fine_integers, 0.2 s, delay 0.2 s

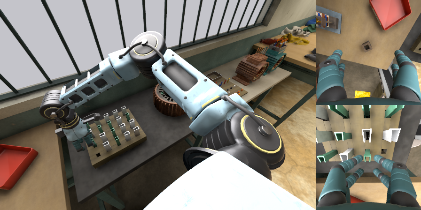R 500 -65 95, 0 0 -100, -96 29 0, 23, tips 19 -19 131, 19 20 132, -19 20 131, -19 -20 131. L 511 296 287, 0 0 -100, 0 -100 0, 112, tips 19 66 131, 19 -66 131, -19 -66 131, -19 66 131. Base. Head -49 46. Camera 107 -59 592, 45 -52 -72, -75 -66 0
49960,-6513,9549,-18780,25184,9,2276,1858,-1929,13094,1857,1968,13154,-1857,1968,13092,-1857,-1962,13108,51061,29571,28674,31400,10,-29,11170,1857,6611,13104,1857,-6607,13104,-1857,-6607,13104,-1857,6615,13101,0,0,0,-8533,8075

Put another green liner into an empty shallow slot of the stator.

49925,-6570,9598,-18783,25176,10,1041,1858,-1326,13095,1857,1267,13141,-1857,1468,13092,-1857,-1462,13108,51068,29593,28660,31409,8,-16,11170,1857,6611,13104,1857,-6607,13105,-1857,-6607,13105,-1857,6615,13101,13,4,4,-8505,8073
